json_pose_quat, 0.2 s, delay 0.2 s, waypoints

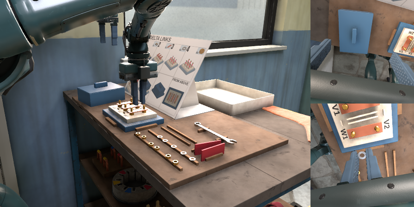R 458 -7 106, 0 -1 -100, 100 -1 0, 15. L 498 321 266, 0 0 -100, 0 -100 0, 110. Base. Camera 79 -711 355, 50 81 -31, 85 -53 0
{"right": {"position": [0.458, -0.007, 0.106], "rotation": [0.001, 0.709, 0.705, -0.004], "gripper": 0.015}, "left": {"position": [0.498, 0.321, 0.266], "rotation": [0.000, -1.000, 0.000, 0.000], "gripper": 0.110}, "base": [0.000, 0.000, 0.000]}

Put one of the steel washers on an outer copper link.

{"right": {"position": [0.452, 0.086, 0.106], "rotation": [0.000, 0.709, 0.705, -0.002], "gripper": 0.011}, "left": {"position": [0.499, 0.320, 0.266]}}
